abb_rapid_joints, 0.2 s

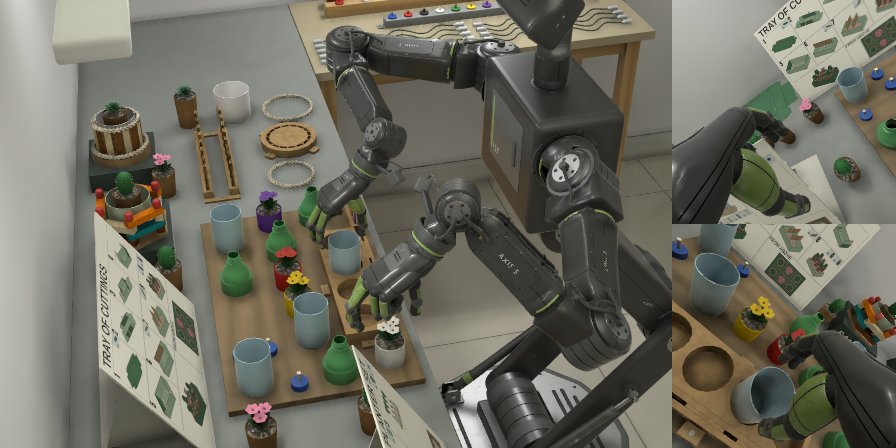R joints 94 28 -100 124 -128 82 -86, 421 -29 119, -1 0 -100, 99 13 -1, 71, tips 15 3 125, 24 88 126, 6 89 126, -10 42 58, -22 41 53. L joints 47 69 -8 113 70 -102 28, 432 401 281, 0 0 -100, -100 -6 0, 77, tips 15 -2 125, 24 -93 126, 6 -94 125, -10 -40 66, -21 -39 59. Torso joints 385. Base. Camera 707 1524 1301, -14 -80 -59, -98 20 -4
T_ROB_R: MoveAbsJ [94.1,27.6,-100.0,123.7,-128.5,82.1,-85.8], vmax, fine, tool0;
T_ROB_R: g_MoveTo 70.9;
T_ROB_R: Set_thumb [14.9,2.7,124.8];
T_ROB_R: Set_index [23.9,88.3,125.8];
T_ROB_R: Set_middle [6.3,88.9,125.6];
T_ROB_R: Set_ring [-10.0,41.7,58.1];
T_ROB_R: Set_little [-21.6,41.1,52.9];
T_ROB_L: MoveAbsJ [47.2,68.6,-8.1,113.4,69.9,-101.7,27.5], vmax, fine, tool0;
T_ROB_L: g_MoveTo 76.8;
T_ROB_L: Set_thumb [15.1,-1.8,124.8];
T_ROB_L: Set_index [23.8,-93.4,125.6];
T_ROB_L: Set_middle [5.8,-93.7,125.3];
T_ROB_L: Set_ring [-10.2,-40.1,65.9];
T_ROB_L: Set_little [-21.2,-39.2,59.5];
Set_torso [384.8];
Set_base [0.0,0.0,0.0];

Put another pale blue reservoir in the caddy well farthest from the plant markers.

T_ROB_R: MoveAbsJ [96.3,30.6,-98.5,120.5,-124.9,80.5,-90.4], vmax, fine, tool0;
T_ROB_R: g_MoveTo 80.9;
T_ROB_R: Set_thumb [15.0,-1.1,124.7];
T_ROB_R: Set_index [23.9,95.1,125.6];
T_ROB_R: Set_middle [6.2,95.1,125.5];
T_ROB_R: Set_ring [-10.0,40.9,63.3];
T_ROB_R: Set_little [-21.5,41.2,55.5];
T_ROB_L: MoveAbsJ [59.4,60.4,-21.6,109.8,62.1,-103.5,32.5], vmax, fine, tool0;
T_ROB_L: g_MoveTo 79.3;
T_ROB_L: Set_thumb [15.0,0.3,124.3];
T_ROB_L: Set_index [23.8,-94.5,125.6];
T_ROB_L: Set_middle [5.9,-93.8,125.3];
T_ROB_L: Set_ring [-10.2,-39.6,66.1];
T_ROB_L: Set_little [-20.7,-39.5,59.2];
